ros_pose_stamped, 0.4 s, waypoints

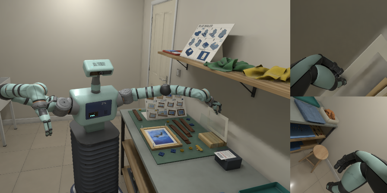R 408 -357 1153, 0 0 -100, 100 3 0, 33, tips 13 17 105, 20 62 105, 6 62 105. L 529 757 1083, 6 25 -97, -23 -94 -26, 0, tips 13 -34 104, 21 -43 105, 5 -45 105. Base. Camera 1328 -421 1635, -79 52 -33, 54 84 5
right_pose: {position: {x: 0.4079, y: -0.3566, z: 1.1533}, orientation: {x: 0.696, y: 0.718, z: 0.000, w: 0.000}}
right_gripper: {position: 0.0328}
right_thumb: {thumb_x: 0.0128, thumb_y: 0.0165, thumb_z: 0.1046}
right_index: {index_x: 0.0201, index_y: 0.0621, index_z: 0.1050}
right_middle: {middle_x: 0.0056, middle_y: 0.0618, middle_z: 0.1051}
left_pose: {position: {x: 0.5293, y: 0.7568, z: 1.0832}, orientation: {x: -0.984, y: 0.121, z: -0.015, w: 0.130}}
left_gripper: {position: 0.0000}
left_thumb: {thumb_x: 0.0128, thumb_y: -0.0344, thumb_z: 0.1042}
left_index: {index_x: 0.0210, index_y: -0.0433, index_z: 0.1050}
left_middle: {middle_x: 0.0049, middle_y: -0.0446, middle_z: 0.1051}
base: {forward: 0.0000, left: 0.0000, turn_left: 0.000}

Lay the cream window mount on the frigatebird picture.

right_gripper: {position: 0.0326}
right_thumb: {thumb_x: 0.0128, thumb_y: 0.0169, thumb_z: 0.1038}
right_middle: {middle_x: 0.0055, middle_y: 0.0613, middle_z: 0.1051}
left_pose: {position: {x: 0.5290, y: 0.7587, z: 1.0832}, orientation: {x: -0.984, y: 0.121, z: -0.015, w: 0.130}}
left_thumb: {thumb_x: 0.0148, thumb_y: -0.0503, thumb_z: 0.0974}
left_index: {index_x: 0.0175, index_y: -0.0359, index_z: 0.1021}
left_middle: {middle_x: 0.0044, middle_y: -0.0385, middle_z: 0.1017}
base: {forward: 0.0001, left: -0.0001, turn_left: 0.000}
